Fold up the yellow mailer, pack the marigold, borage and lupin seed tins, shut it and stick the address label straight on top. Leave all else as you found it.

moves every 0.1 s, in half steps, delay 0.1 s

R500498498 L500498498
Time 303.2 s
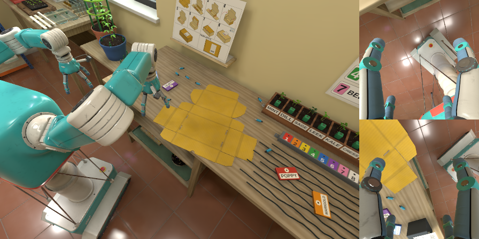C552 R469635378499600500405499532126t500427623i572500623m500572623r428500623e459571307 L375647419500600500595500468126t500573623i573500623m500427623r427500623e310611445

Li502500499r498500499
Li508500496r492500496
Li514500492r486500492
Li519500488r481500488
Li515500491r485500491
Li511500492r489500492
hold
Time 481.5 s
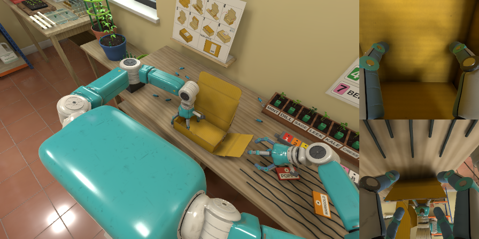C552 R578661334446573542416450479079t500453623i545500623m500545623r455500623e596615241 L507683390498600502514502401119t500566623i566500623m500434623r433500623e443629419

R496526504511498513500t500503500i499500500m500499500r501500500
R494528504511500515500t500513498i488500498m500488498r513500498
R494528504511500515500t500498500i511500501m500511501r490500501
R494528504511500517500m500508501
R494526506511500515500i510500501m500510501
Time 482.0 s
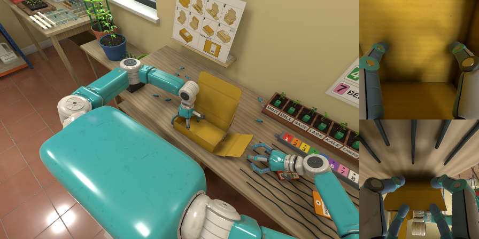C552 R576669335436559549424443469060t500461623i536500622m500535622r464500622e596623240 L507683390498600502514502401119t500566623i566500623m500434623r434500623e443629419

R492526508509500512500
R485520511508500510500
R479512517
R477504519500500500500 Lt500498500r499500500
R479498517496500494500
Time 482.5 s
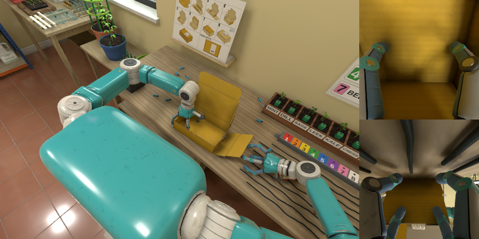C552 R573674338431550552429439465072t500457623i543500623m500542623r457500623e596630241 L507683390498600502514502401119t500566623i566500623m500434623r434500623e443629419

R483494513492500490500
R488488509491500488500
R485484511492500492500 Lm500500501r501500500
R477482517e505488516
R473480523 Lt500498501
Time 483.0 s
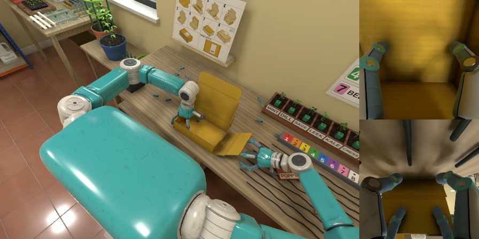C552 R567672342435558549425442469072t500457623i543500623m500543623r457500623e598627245 L507683390499600502514502401120t500566623i566500623m500433623r433500623e443629419

R473480527502500502500
R471482531 Lm500501500
R470482533
R470484533r500500501 Lm500501500
R472486533
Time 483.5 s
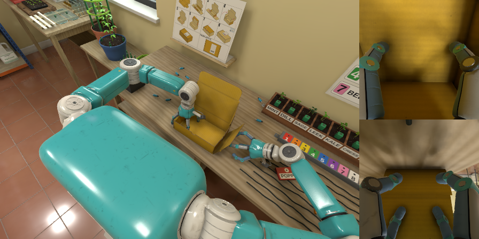C552 R560668349435557549425442468072t500457623i543500623m500543623r457500623e599628251 L507683390499600502514502401119t500566623i566500623m500434624r434500623e443629419

R472490533
R473494531498500498500
R475498529496500494500e506492538
R475500531494500492500r498500500 Lm500501500r501500501
R468504533489500485500m500502501r497500500 Lm500501500
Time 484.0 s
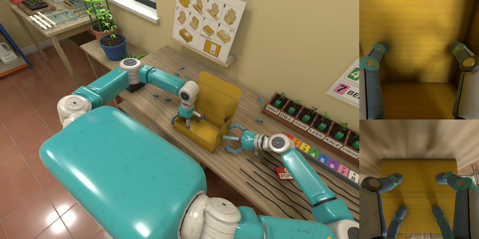C552 R553666357436560548423444469071t500457623i543500623m500541622r460500623e601628262 L507683390498600502515502401119t500566623i567500623m500434623r434500623e443629419

R473504531483500479500m500503502r495500501 Li499500500m500501500
R481506525477500473500r495500501
R487508521474502467500m500503501r498500500
R491508518472502463500m500502501 Lm500501500
R495508514472502463500r501500499
